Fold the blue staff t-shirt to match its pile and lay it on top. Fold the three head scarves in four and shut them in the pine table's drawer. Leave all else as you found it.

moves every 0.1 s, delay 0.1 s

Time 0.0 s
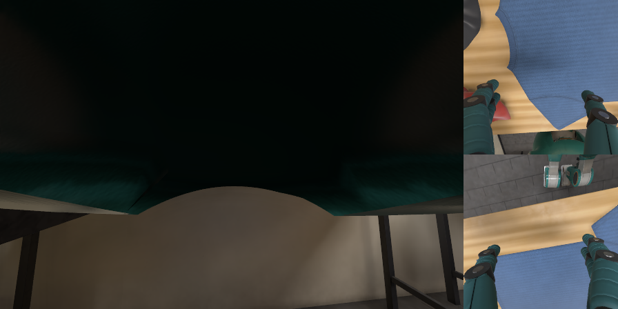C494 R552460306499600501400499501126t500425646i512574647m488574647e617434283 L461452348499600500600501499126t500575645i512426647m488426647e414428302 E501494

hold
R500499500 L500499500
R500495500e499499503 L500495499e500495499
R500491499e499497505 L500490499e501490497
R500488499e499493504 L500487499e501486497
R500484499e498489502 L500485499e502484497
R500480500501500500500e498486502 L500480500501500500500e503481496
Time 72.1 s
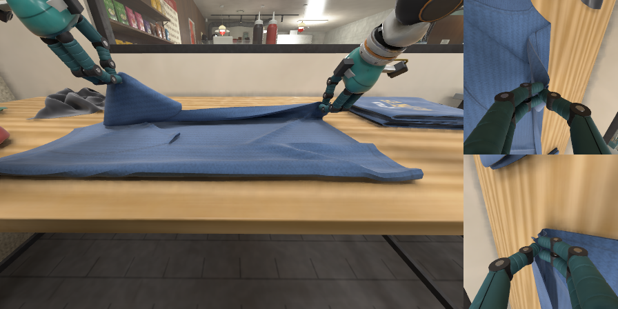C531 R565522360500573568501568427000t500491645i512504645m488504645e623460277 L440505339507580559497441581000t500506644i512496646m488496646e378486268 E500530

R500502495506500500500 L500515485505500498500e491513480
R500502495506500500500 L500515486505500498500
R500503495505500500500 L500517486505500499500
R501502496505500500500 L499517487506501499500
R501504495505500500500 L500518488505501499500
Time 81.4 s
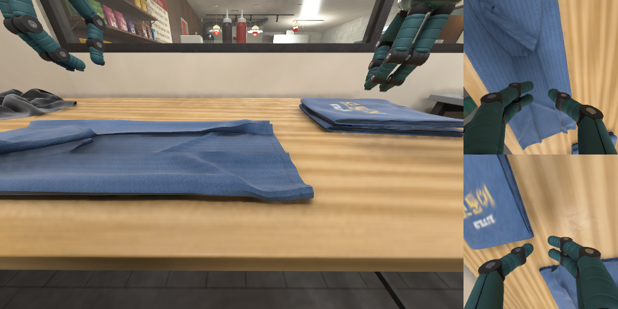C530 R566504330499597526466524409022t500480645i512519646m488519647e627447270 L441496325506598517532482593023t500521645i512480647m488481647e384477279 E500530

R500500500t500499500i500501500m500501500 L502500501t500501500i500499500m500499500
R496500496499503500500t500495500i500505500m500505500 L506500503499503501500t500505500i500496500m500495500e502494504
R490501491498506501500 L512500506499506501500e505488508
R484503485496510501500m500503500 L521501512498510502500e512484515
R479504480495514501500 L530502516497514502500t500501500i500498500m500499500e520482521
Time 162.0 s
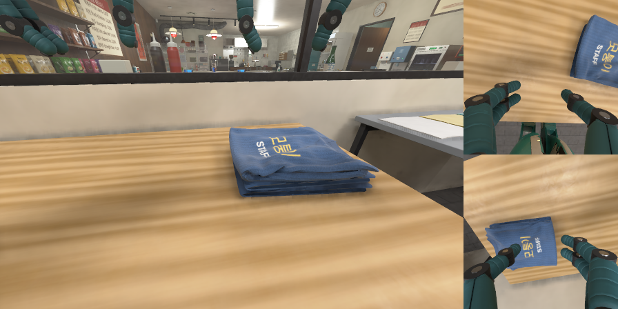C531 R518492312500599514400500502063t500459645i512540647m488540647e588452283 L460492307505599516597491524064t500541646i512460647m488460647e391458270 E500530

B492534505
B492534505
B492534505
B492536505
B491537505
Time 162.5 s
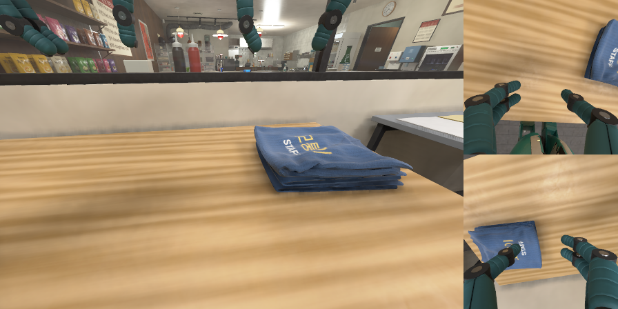C531 R518492312500599514400500502063t500459645i512540647m488540647e588452283 L460492307505599516597491524064t500541646i512460647m488460647e391458270 E500530

B491537505
B491537505
B491537505
B491538505
B491539505
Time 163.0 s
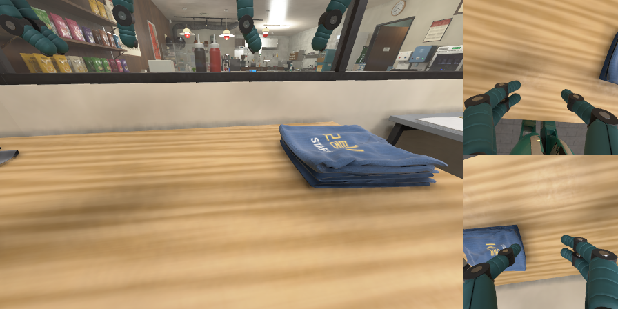C531 R518492312500599514400500502063t500459645i512540647m488540647e588452283 L460492307505599516597491524064t500541646i512460647m488460647e391458270 E500530

B491539505
B491540506
B491540506
B491540506
B490540505
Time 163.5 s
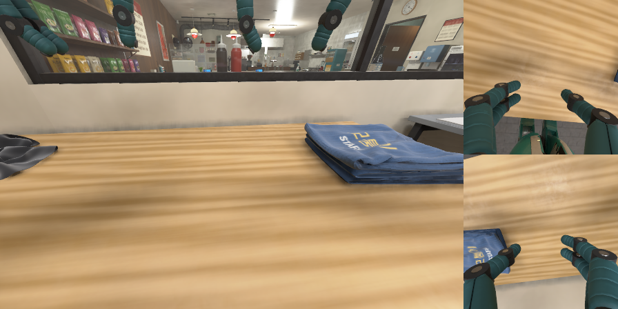C531 R518492312500599514400500502063t500459645i512540647m488540647e588452283 L460492307505599516597491524064t500541646i512460647m488460647e391458270 E500530

B490540505
B491541506
B491541506
R499500501 B490540506
L500500500 B490540506
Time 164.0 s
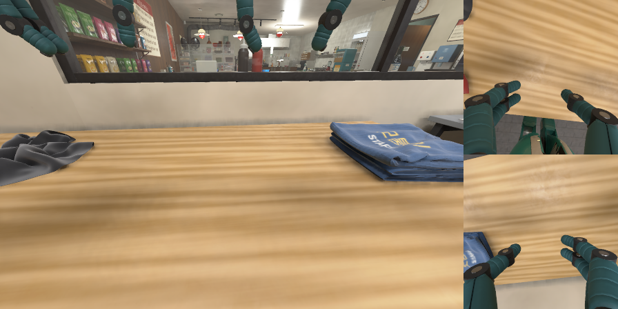C531 R518492312500599514400500502063t500459645i512540647m488540647e588452283 L460492307505599516597491524064t500541646i512460647m488460647e391458270 E500530

B491540505
B491540505
B491540506
B490540506
B490540505
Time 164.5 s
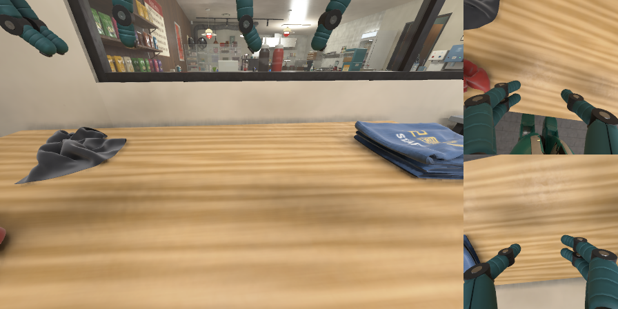C531 R518492312500599514400500502063t500459645i512540647m488540647e588452283 L460492307505599516597491524064t500541646i512460647m488460647e391458269 E500530

B491540505
B491539506
B491538506
B491538505
B491538505
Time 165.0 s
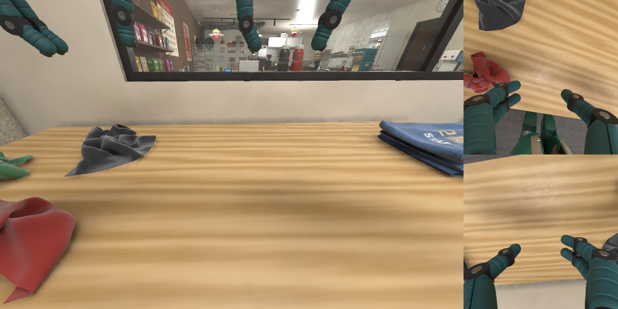C531 R518492312500599514400500502063t500459645i512540647m488540647e588452283 L460492307505599516597491524064t500541646i512460647m488460647e391458269 E500530

B491537505
B492536505
B492536505
B492535505
B492534505
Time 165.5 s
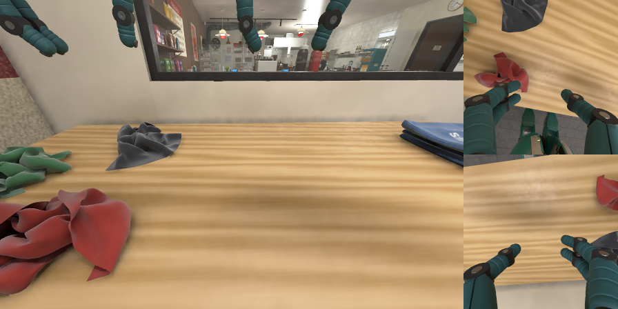C531 R518492312500599514400500502063t500459645i512540647m488540647e586452283 L460492307505599516597491524064t500541646i512460647m488460647e389458269 E500530

B492534505
B492533505
B492532504
B493531504
B493531504
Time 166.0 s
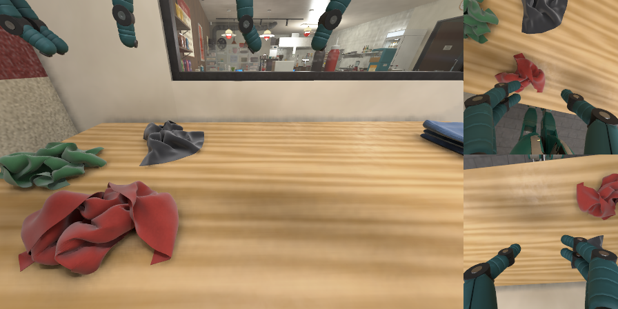C531 R518492312500599514400500502063t500459645i512540647m488540647e588452283 L460492307505599516597491524064t500541646i512460647m488460647e391458270 E500530

B493529504
B493528504
B494528504
B494527504
B494525504
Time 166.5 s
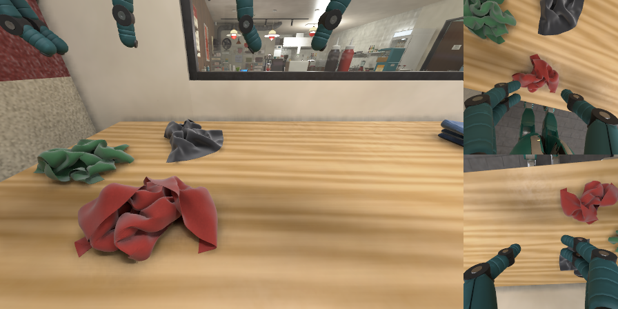C530 R518492312500599514400500502063t500459645i512540647m488540647e588452284 L460492307505599516597491524064t500541646i512460647m488460647e391458270 E500530

B494524503
B495523503
B495522503
B495521503
B495520503
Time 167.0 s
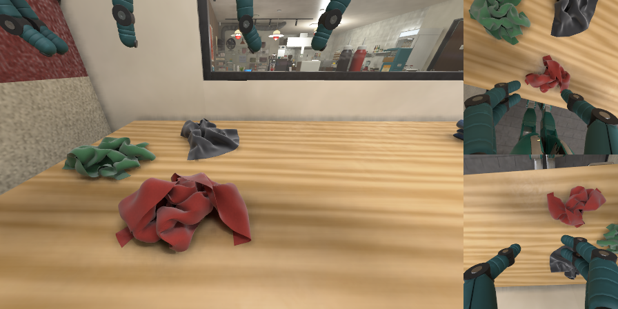C531 R518492312500599514400500502063t500459645i512540647m488540647e588452283 L460492307505599516597491524064t500541646i512460647m488460647e391458270 E500530

B496519503
B496518502
B496516502
B497515502
B497514502
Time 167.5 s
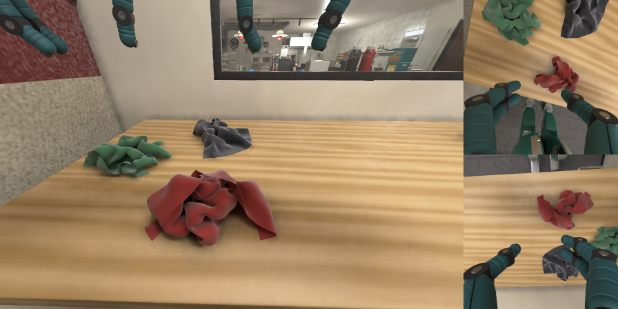C531 R518492312500599514400500502063t500459645i512540647m488540647e588452283 L460492307505599516597491524064t500541646i512460647m488460647e391458270 E500530

B497512502
B497511502
B498510501
B498508501
B498507501
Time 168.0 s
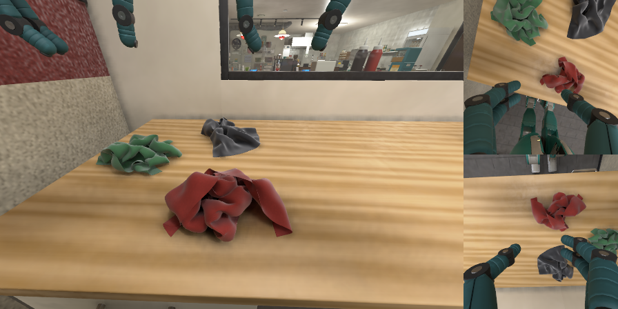C530 R518492312500599514400500502063t500459645i512540647m488540647e588452284 L460492307505599516597491524064t500541646i512460647m488460647e391458270 E500530

B499506501
B499504501
B499503500
hold
hold
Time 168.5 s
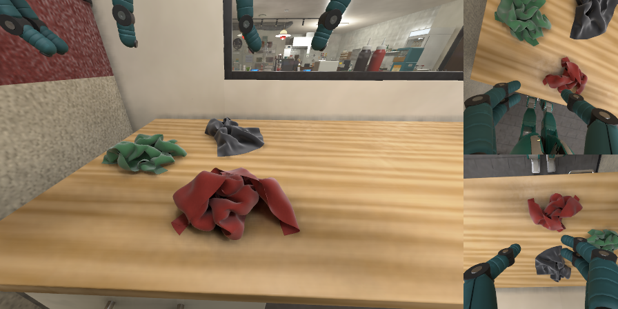C531 R518492312500599514400500502063t500459645i512540647m488540647e588452283 L460492307505599516597491524064t500541646i512460647m488460647e391458270 E500530

hold
E502501
E515502
E537505
E555508
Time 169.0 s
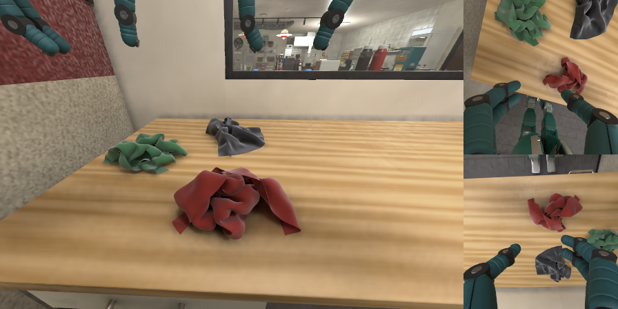C531 R519492311500599514400500503063t500459645i512540647m488540647e588452282 L461492308506599515597491523064t500541646i512460647m488460647e392458271 E501530

E553508
E535505
hold
hold
hold
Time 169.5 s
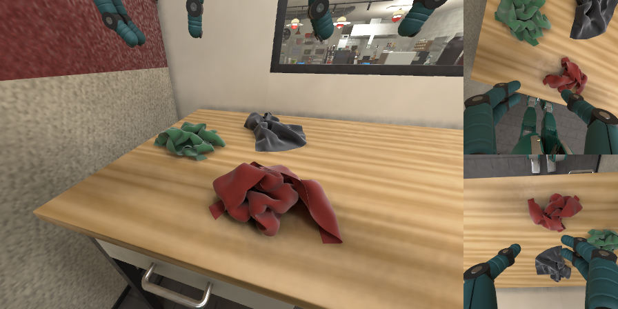C533 R537491306504599513403500525063t500459645i512540647m488540647e598452262 L479491315509599514600491500064t500541646i512460647m488460647e404457295 E514532

hold
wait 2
B503501500
B513505500
B527510499
B538513499
